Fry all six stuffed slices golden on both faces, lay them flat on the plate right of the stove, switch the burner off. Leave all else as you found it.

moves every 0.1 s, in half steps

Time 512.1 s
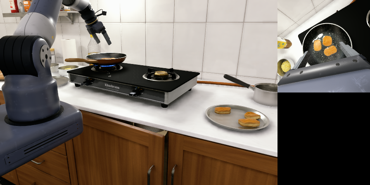C519 R450537573536587534569500428104e427468469

hold
hold
hold
hold
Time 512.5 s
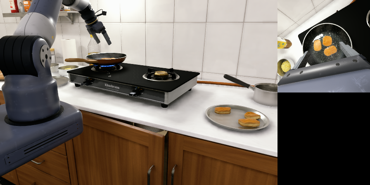C519 R450537573536587534569500428104e427468469

hold
hold
hold
hold
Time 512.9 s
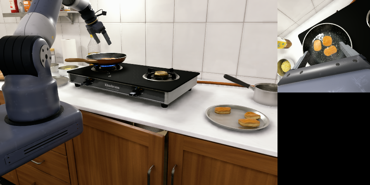C519 R450537573536587534569500428104e427468469

hold
hold
hold
hold
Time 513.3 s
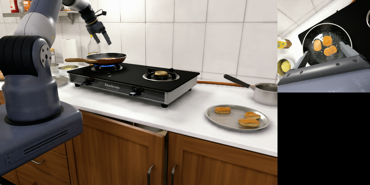C519 R450537573536587534569500428104e427468469

hold
hold
hold
hold
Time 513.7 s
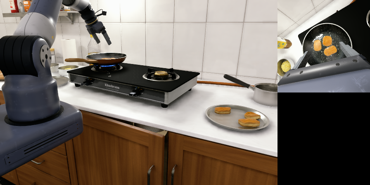C519 R450537573536587534569500428104e427468469

hold
hold
hold
hold
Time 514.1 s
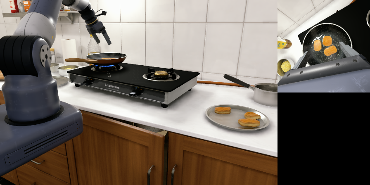C519 R450537573536587534569500428104e427468469

hold
hold
hold
hold
